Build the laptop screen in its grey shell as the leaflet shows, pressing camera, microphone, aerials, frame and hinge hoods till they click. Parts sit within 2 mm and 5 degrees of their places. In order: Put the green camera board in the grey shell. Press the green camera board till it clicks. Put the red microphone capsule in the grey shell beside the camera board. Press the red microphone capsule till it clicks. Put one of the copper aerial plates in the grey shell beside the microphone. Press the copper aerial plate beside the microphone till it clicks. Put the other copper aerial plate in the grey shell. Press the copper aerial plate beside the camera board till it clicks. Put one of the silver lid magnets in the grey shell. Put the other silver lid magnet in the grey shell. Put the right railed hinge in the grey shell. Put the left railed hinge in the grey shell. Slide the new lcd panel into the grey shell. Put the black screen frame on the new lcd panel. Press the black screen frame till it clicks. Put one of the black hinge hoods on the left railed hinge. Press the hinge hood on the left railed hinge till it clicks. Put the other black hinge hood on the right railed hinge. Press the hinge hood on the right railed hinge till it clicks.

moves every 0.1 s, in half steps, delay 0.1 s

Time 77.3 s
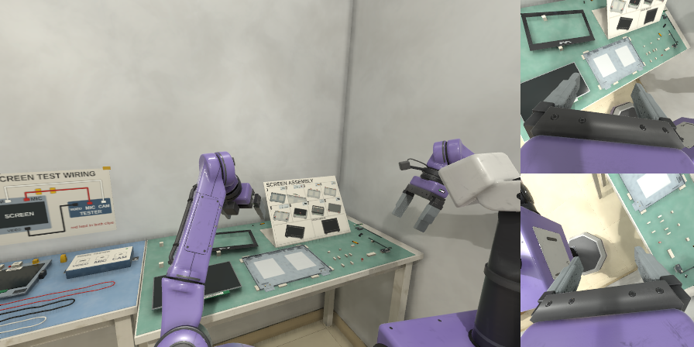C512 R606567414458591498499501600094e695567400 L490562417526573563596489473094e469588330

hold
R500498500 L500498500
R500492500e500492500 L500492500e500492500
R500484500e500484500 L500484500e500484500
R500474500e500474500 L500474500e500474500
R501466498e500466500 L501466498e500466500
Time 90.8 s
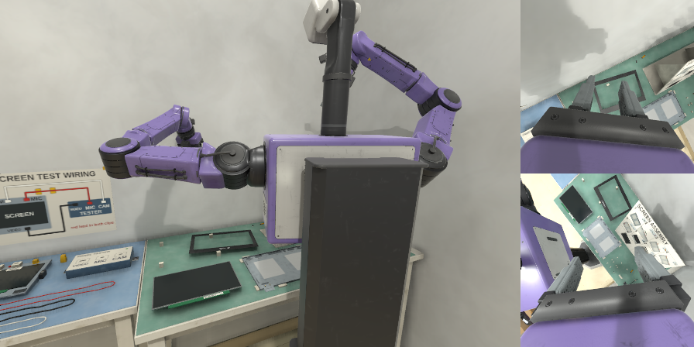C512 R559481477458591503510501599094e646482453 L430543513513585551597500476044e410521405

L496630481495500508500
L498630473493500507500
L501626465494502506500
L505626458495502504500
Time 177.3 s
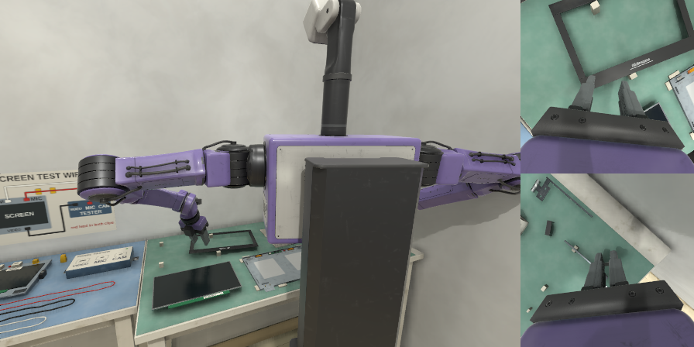C512 R644622495512591540596500471013e678528415 L441615475514591540595500468044e413527381

R387470499500478500500
R368468499500474500500
R361474499500472500500
R358480500499472502500e468494607
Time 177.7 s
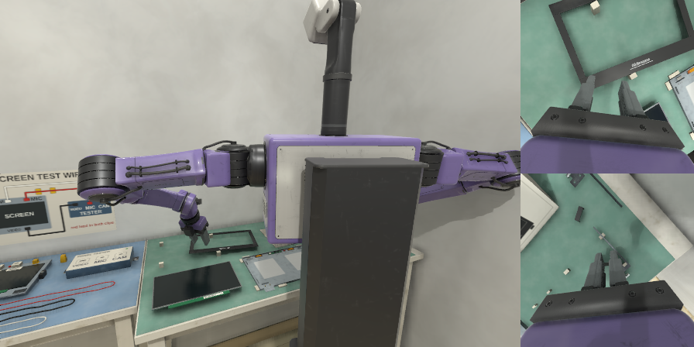C512 R625617495508591541599499483013e676527426 L440615475514591540595500468044e413527381

R358488500499472502500e458498615
R357494497499472502500e446500619
R357496497499472502500e433500621
R357498497500472500500e422502619
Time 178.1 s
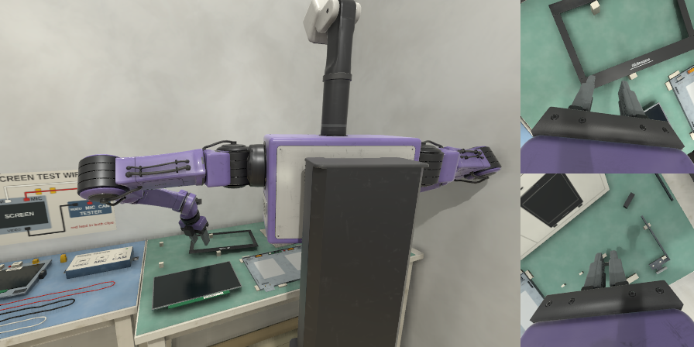C512 R601615495501591542600499499013e668526447 L440615475514591540595500468044e413527381

R356500499500474500500e412510612
R356506499500472500500
R358510500501474503500
R359516498499472502500
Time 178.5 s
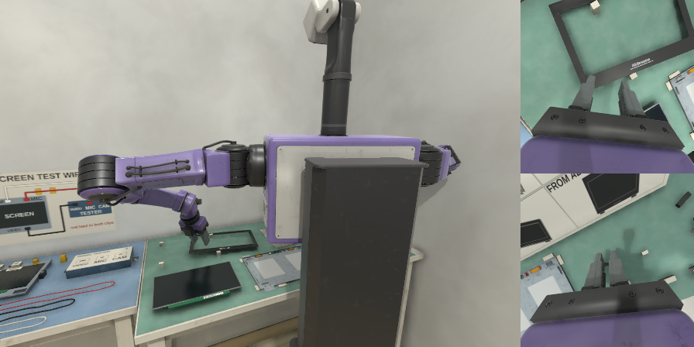C512 R577616494495591541599499515013e652528465 L440615475514591540595500468044e413527381

R362522498499474502500
R376524497499476502500
R392526498501478503500
R417524500501482503500
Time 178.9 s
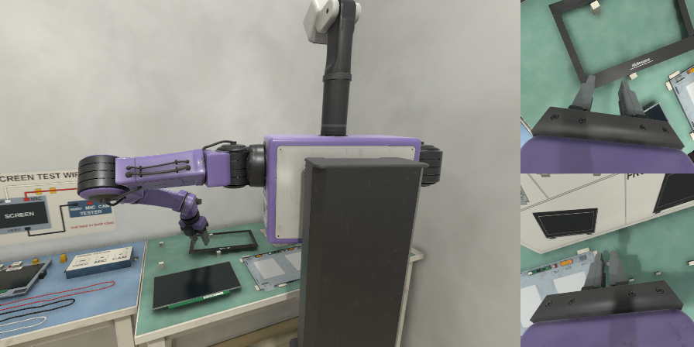C512 R554620494488591539596500529013e634533476 L440615475514591540595500468044e413527381

R438524501502486501500
R461524501500492500500
R478524501
R493518500
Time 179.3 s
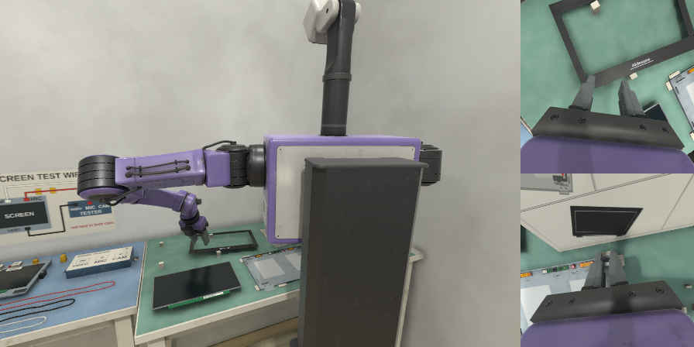C512 R543624494485591538593500537013e626536478 L440615475514591540595500468044e413527381

R500512500
hold
hold
hold
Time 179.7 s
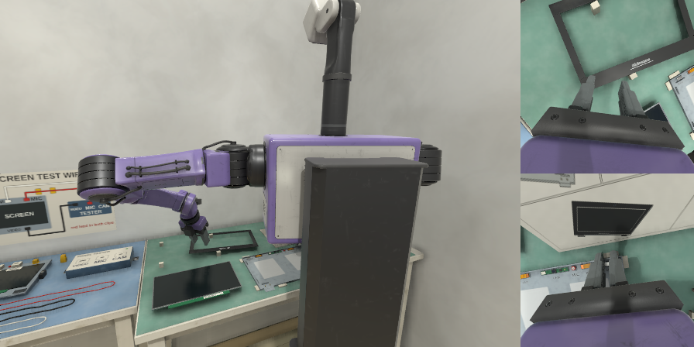C512 R543626494485591538593500537013e626537478 L440615475514591540595500468044e413527381

hold
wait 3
R500506500
R499512502502498501500
R497516501
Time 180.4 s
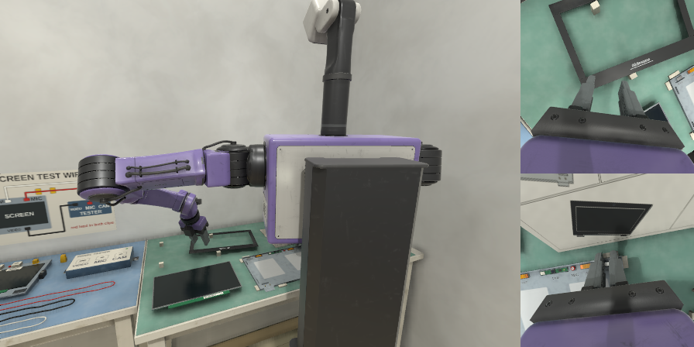C512 R543627494485591538593500537013e625538478 L440615475514591540595500468044e413527381

R499516502
R500512500
R501510498
hold
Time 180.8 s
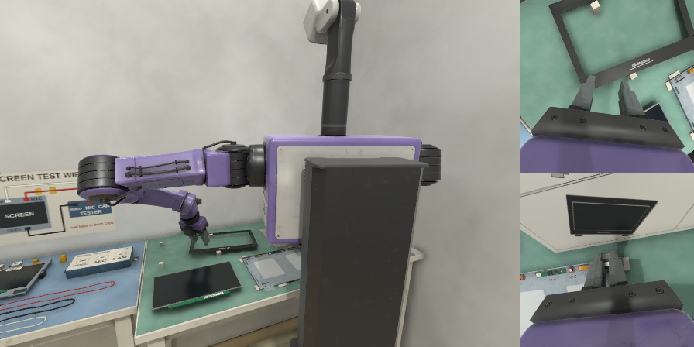C512 R542629494484591539593500538013e625539478 L440615475514591540595500468044e413527381

R501506498500500500510
R501504498498500499504
hold
R500502500
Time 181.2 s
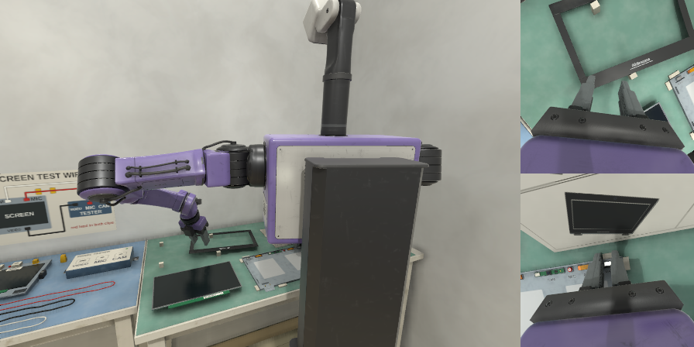C512 R543629494484591539593500538018e625539478 L440615475514591540595500468044e413527381

hold
R500496500
R500492500
R499486502
R500484500
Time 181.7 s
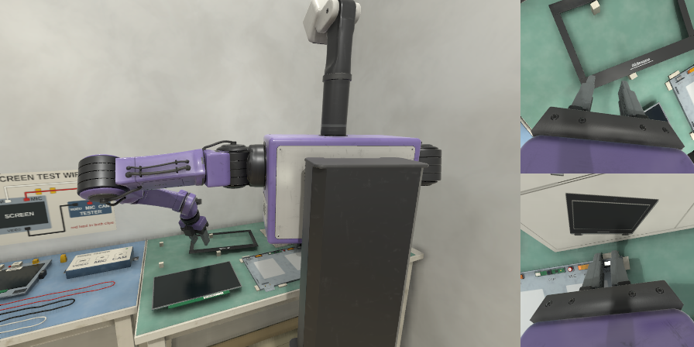C512 R542628494484591539593500538017e625539478 L440615475514591540595500468044e413527381

R500484500
R500488500502500501511
hold
hold
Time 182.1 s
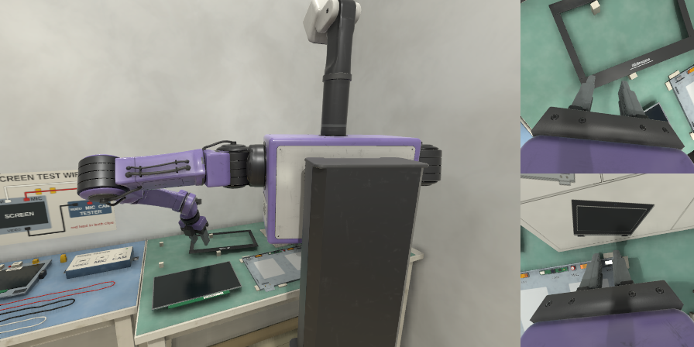C512 R542626494484591539593500538028e626537478 L440615475514591540595500468044e413527381

hold
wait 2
R518480505497500498522
R542462512492500497500
R573450523489500495500
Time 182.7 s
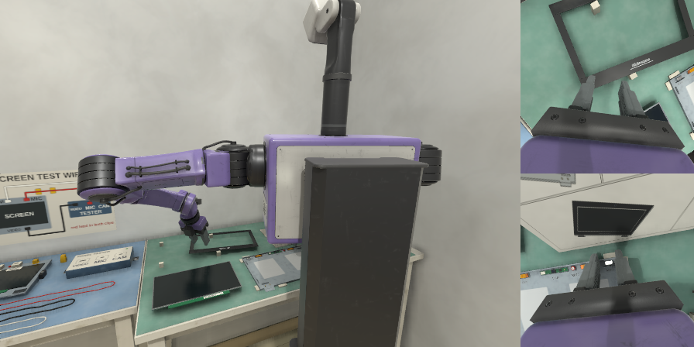C512 R544625495485591538593500538050e628535477 L440615475514591540595499468044e413527381

R596456528484500495500
R614464525483500494500
R625474520483500494500
R628482510484500492500
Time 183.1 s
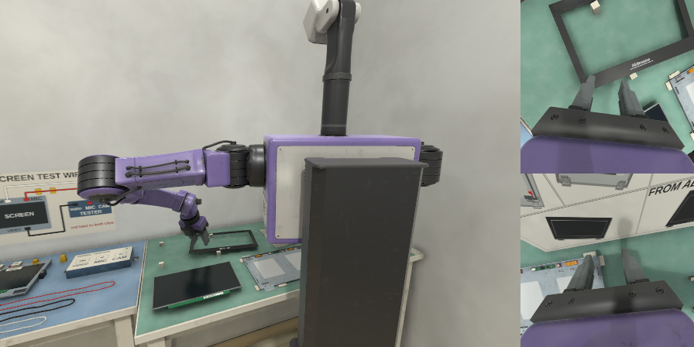C512 R560617499487594531593500538050e644527471 L440615475514591540595500468044e413527381

R630490500482500491500
R630496490482500491500
R632500482481500493500e579488420
R630502474484500492500e578496414
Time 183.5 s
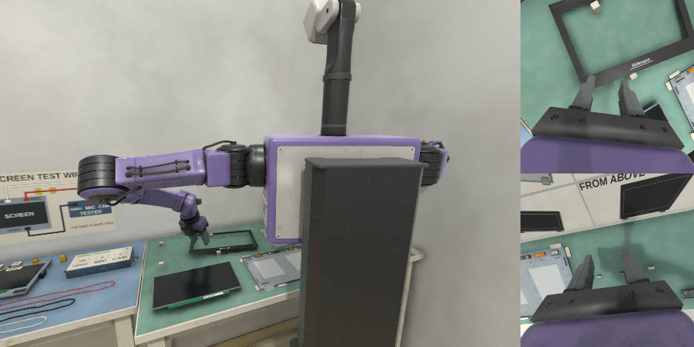C512 R581615499491597521593500538050e658523460 L440615475514591540595499468044e413527381

R629502468484500492500
R627506460485500493500
R627510457485500493500
R625514452485500493500
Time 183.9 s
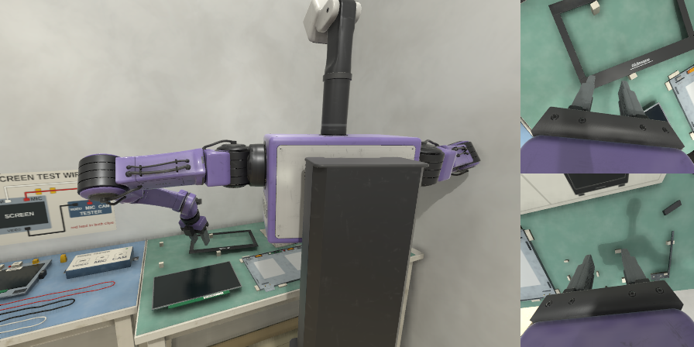C512 R603616493495599513593500538050e670523443 L440615475514591540595500468044e413527381

R620516448485500493500
R611518447487500494500
R599520452487500494500
R583518458
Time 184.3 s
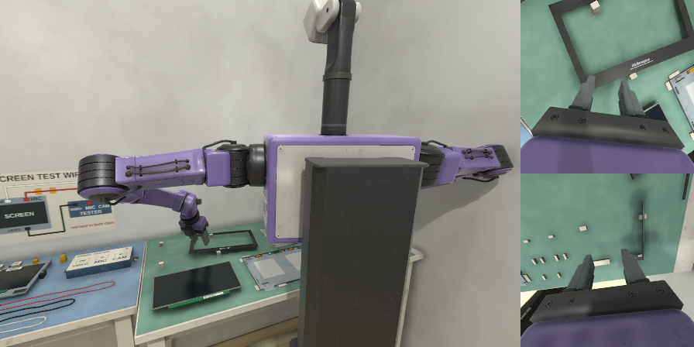C512 R623618485497600505593501538050e676525426 L441615475514591540595500468044e413527381

R567516465492500495500
R551514471
R538514477495500497500
R525514487
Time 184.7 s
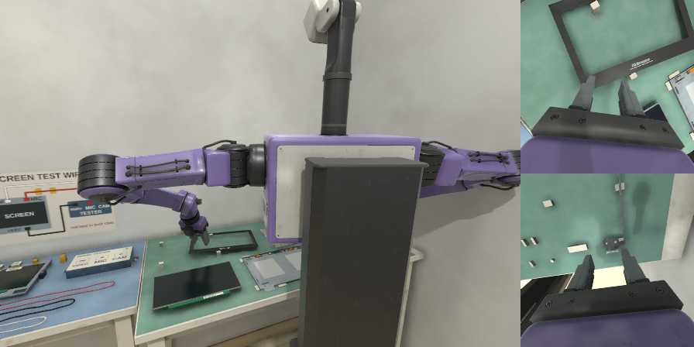C512 R634621479499600501592500538050e678527417 L440615475514591540595500468044e413527381

R511510493
hold
R500502500
hold
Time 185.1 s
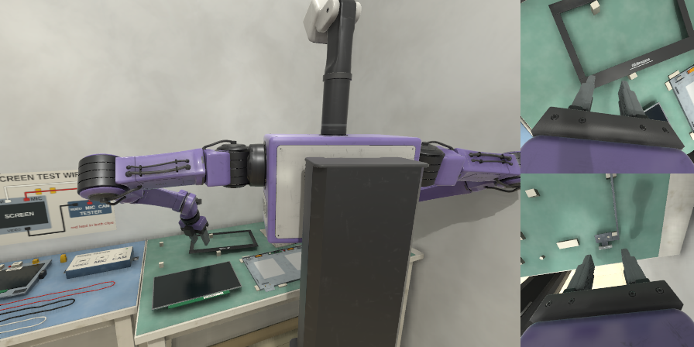C512 R636622478500600500593500538050e678528417 L440615475514591540595500468044e413527381

hold
R499514502500500500485
R496528502
R496536502
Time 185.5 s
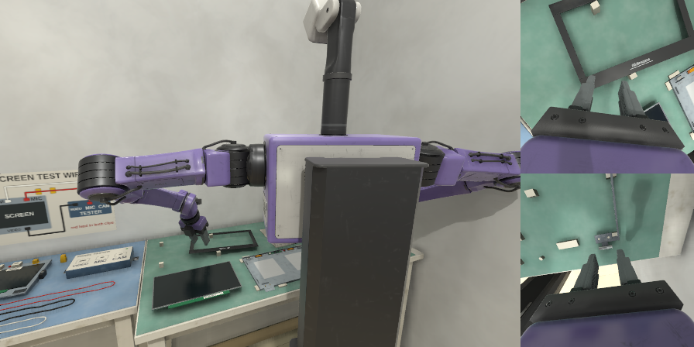C512 R636624478500600500593500538035e678527419 L440615475514591540595500468044e413527381

R499530502
R500522500
R501514498
hold
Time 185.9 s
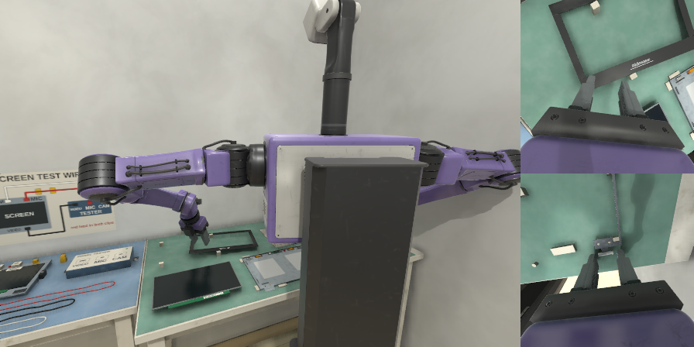C512 R636629478500600499593500538035e677527422 L440615475514591540595500468044e413527381

R500502500
hold
R500500500500500500484
R500500500
hold
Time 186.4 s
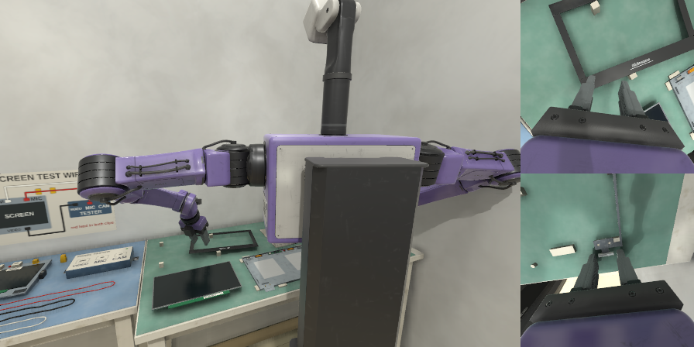C512 R636629478500600500593500538025e677527422 L440615475514591540595500468044e413527381

hold
R500496500
R500490500
R500480500500500500490
R500466500
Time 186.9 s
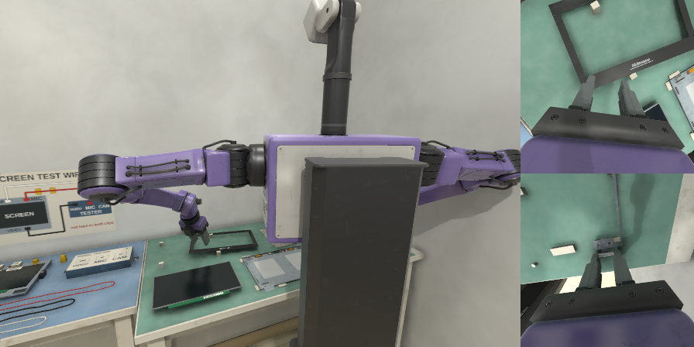C512 R636628478500600500593500538025e677527421 L440615475514591540595500468044e413527381

R500464500
R500470500
R500484500
hold
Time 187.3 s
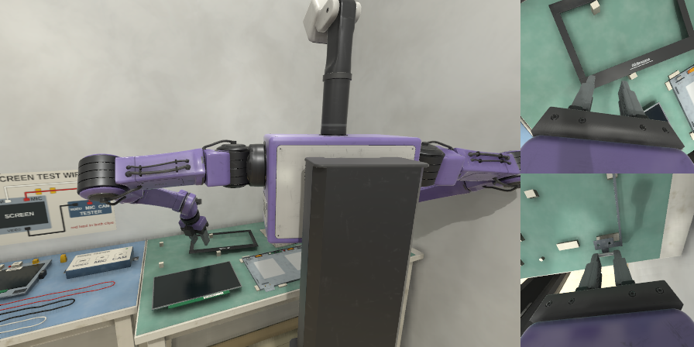C512 R636623478500600500593500538025e678527418 L440615475514591540595500468044e413527381

R500498500
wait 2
R480492490
R457486478
R426476463
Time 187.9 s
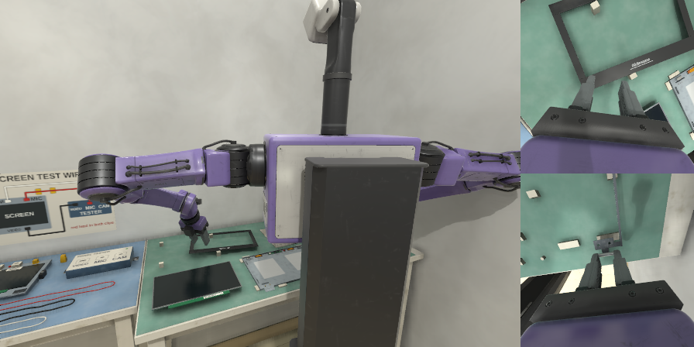C512 R635622477500600500593500538025e678527417 L441615475514591540595500468044e413527381

R405472452
R392472450
R386478456500502500500
R381486472e472482608
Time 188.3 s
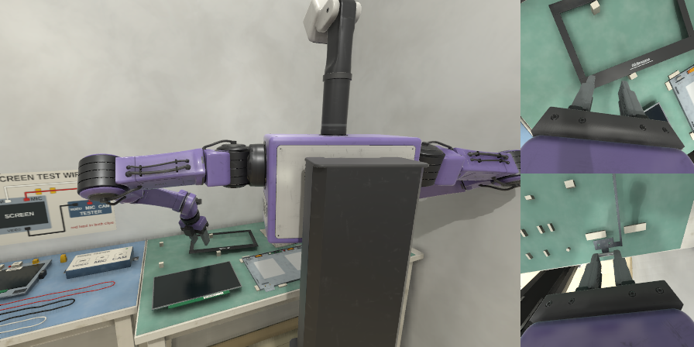C512 R619617470500600500593500538025e677526424 L440615475514591540595500468044e413527381

R380492488e458482630
R391496493e448490623
R407498491
R419500486
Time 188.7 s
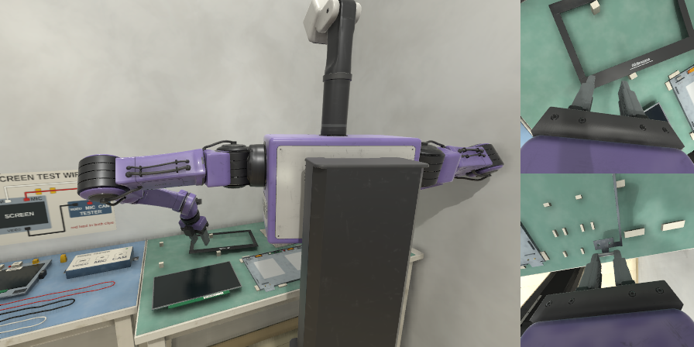C512 R600616467501600500593499537025e669524445 L440615475514591540595500468044e413527381

R425500483
R428502478
R427504473
R428506468
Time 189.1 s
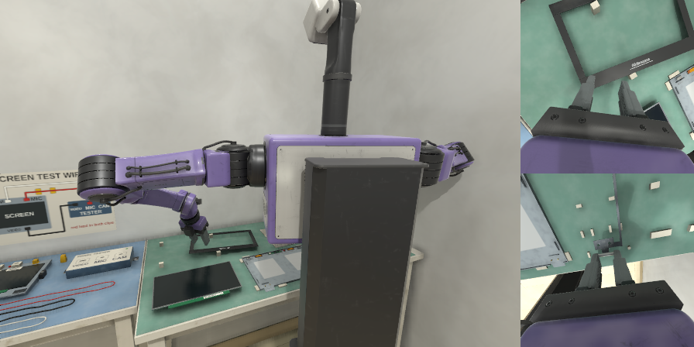C512 R587616464501600500593499537025e660525457 L440615475514591540595500468044e413527381

R428506464
R436508459502500501500
R443512452
R448514448
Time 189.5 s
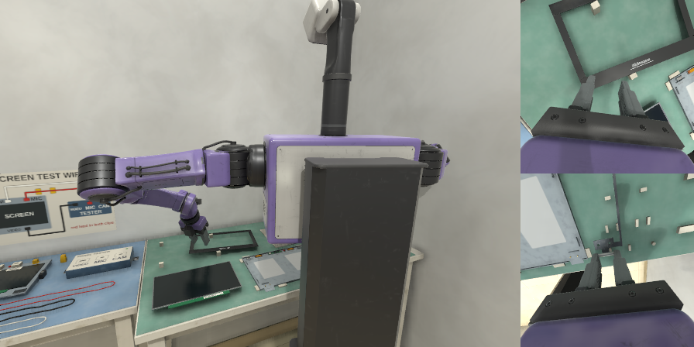C512 R575618458501600500593499537025e649528467 L440615475514591540595500468044e413527381

R450516447
R454520442
R461524438
R471526441
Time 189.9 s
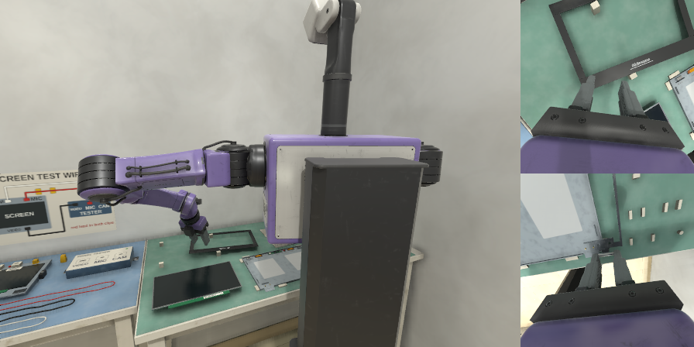C512 R567621449501600501593499537025e639534473 L440615475514591540595500468044e413527381

R482526450
R489526469
R492524483
R496518495
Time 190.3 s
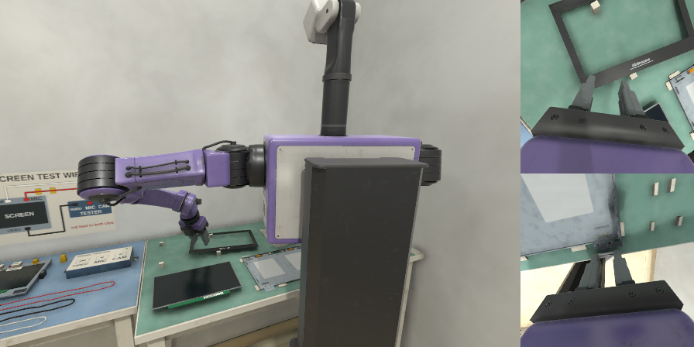C512 R563625441501600501593499537025e633540475 L440615475514591540595500468044e413527381

R498512499
hold
R500502500
hold
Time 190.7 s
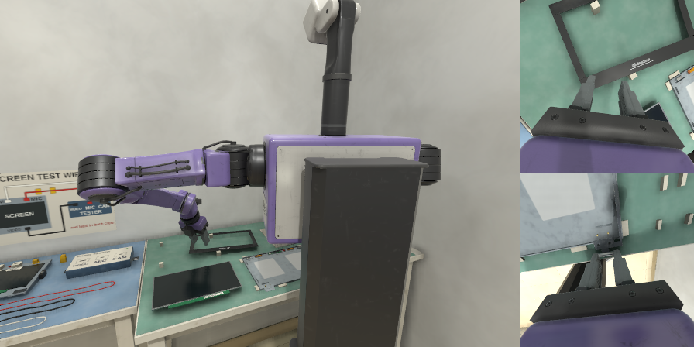C512 R563627441500600500593500537025e633541475 L440615475514591540595500468044e413527381

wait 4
R498500506
R496502514
R495504518499498502500
R494506517
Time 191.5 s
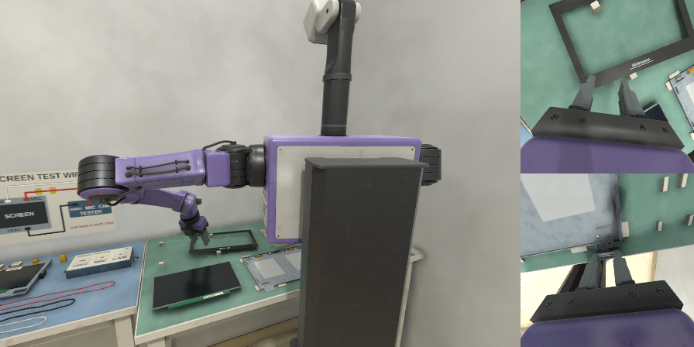C512 R562627442500600500593500537025e633540475 L440615475514591540595500468044e413527381

R495508511
R497510505
R499510502
R502510501
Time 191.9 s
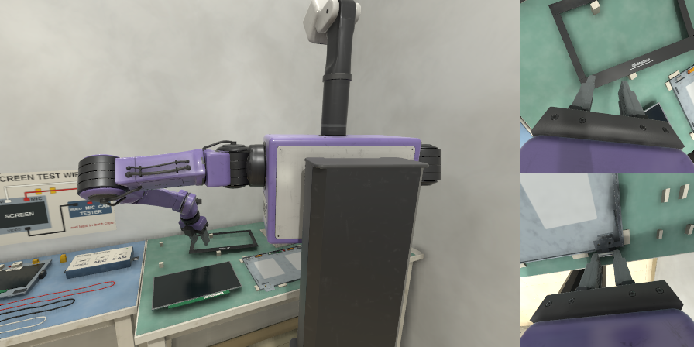C512 R562629444500600500593500538025e633541474 L440615475514591540595500468044e413527381

R500510500
R500510500
hold
R500506500498500499510
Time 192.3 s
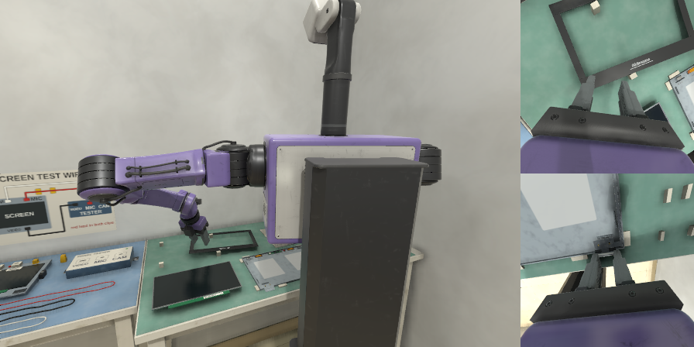C512 R562630444500600500593500538025e632542474 L440615475514591540595500468044e413527381

R500504500498500499505
hold
R501494498
R501490498e507500497
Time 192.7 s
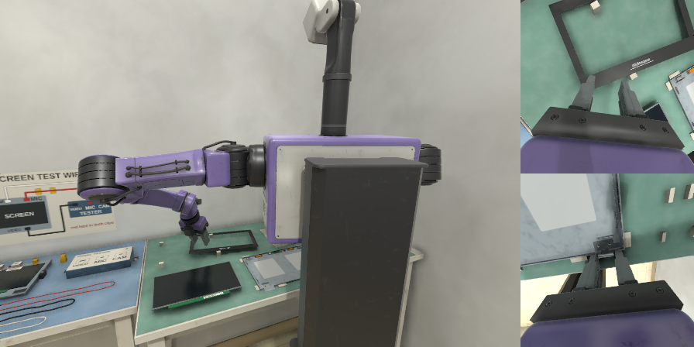C512 R562631444500600500593500538030e632542474 L440615475514591540595500468044e413527381

R500484500
R500484500
R500486500
R500490500500500500510
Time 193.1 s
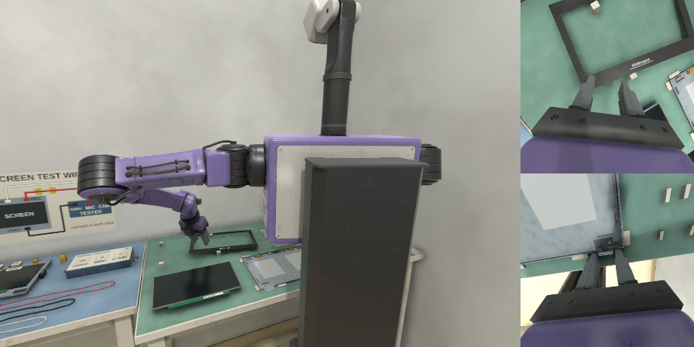C512 R562628444500600500593500538030e633541474 L440615475514591540595500468044e413527381

R500494500
hold
hold
hold
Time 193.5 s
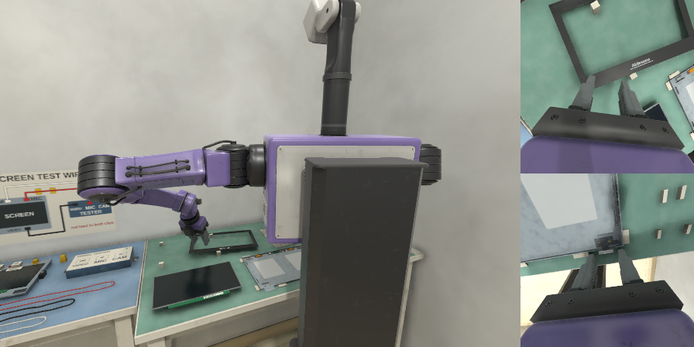C512 R562627444500600500593500538040e633541474 L440615475514591540595500468044e413527381

hold
R500480500
R501460498
R500454500
R500464500
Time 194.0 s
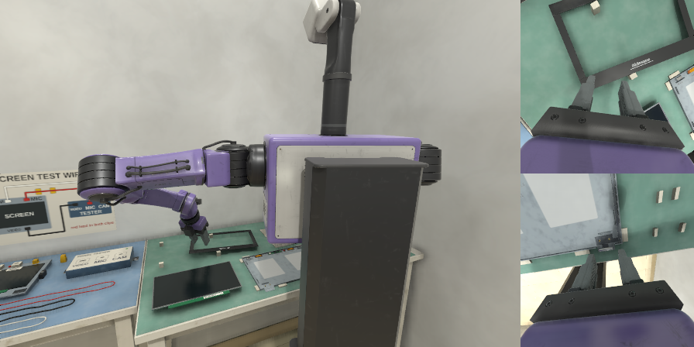C512 R562622444500600500593500538040e634538475 L440615475514591540595500468044e413527381

hold
R502492501
hold
hold
